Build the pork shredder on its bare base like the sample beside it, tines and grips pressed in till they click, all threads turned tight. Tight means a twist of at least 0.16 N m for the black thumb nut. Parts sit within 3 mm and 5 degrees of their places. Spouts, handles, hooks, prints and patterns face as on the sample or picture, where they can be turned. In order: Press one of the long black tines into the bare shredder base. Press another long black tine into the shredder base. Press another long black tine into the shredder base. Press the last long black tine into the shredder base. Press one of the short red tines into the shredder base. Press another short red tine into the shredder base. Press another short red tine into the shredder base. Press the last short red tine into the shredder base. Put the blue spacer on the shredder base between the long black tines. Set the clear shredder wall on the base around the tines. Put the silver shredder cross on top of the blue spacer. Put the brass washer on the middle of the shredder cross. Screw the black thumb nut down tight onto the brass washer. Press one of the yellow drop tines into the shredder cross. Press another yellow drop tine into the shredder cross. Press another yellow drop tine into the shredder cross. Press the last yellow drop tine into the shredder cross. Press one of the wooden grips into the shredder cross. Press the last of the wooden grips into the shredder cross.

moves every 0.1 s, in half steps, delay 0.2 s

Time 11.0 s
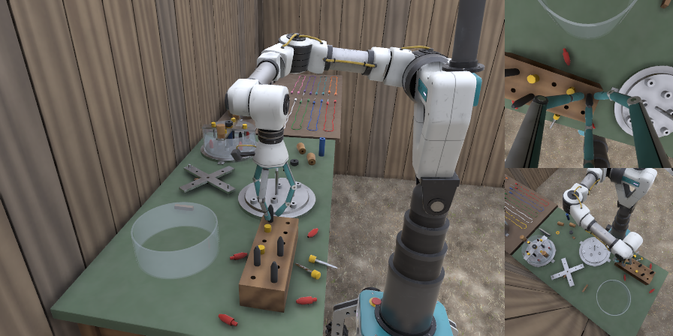C527 R510632452500600500539500592022t500483700i515509700m485509700e532548537

Rt500506500i495497500m505497500
Rt500506500i495497500m505497500
Rt500504498i495497498m506497498
Rt500509495i488493494m512493494
Rt500513494i482490491m518489491
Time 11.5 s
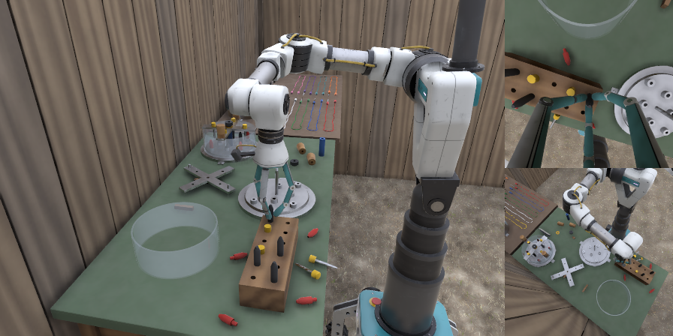C527 R510632452500600500539500592012t500489701i512507701m489506701e532548537

Rt500513495
hold
Rm518491492
hold
hold
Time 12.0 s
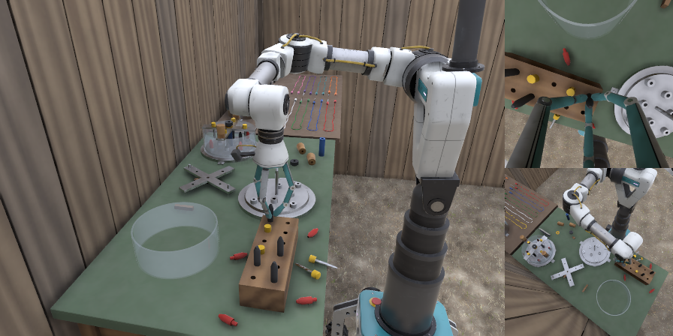C527 R510632452500600500539500592010t500490699i511506699m490505699e532548537

R501484498
R503468499
R503456508
R505458522
R506472549
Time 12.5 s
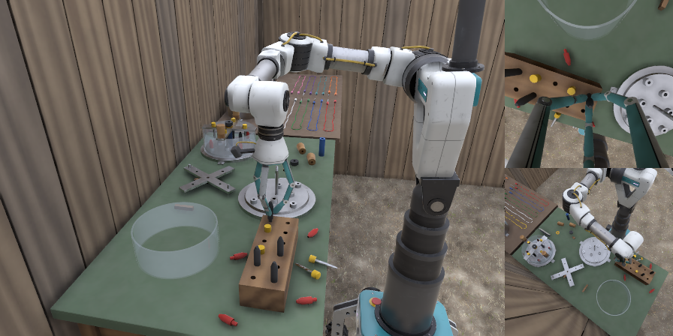C527 R510629452500600500539500592009t500490699i511506699m490506699e532547537

R509488575
R511498600
R514502612
R515504619e534500613
R514506617e539496606
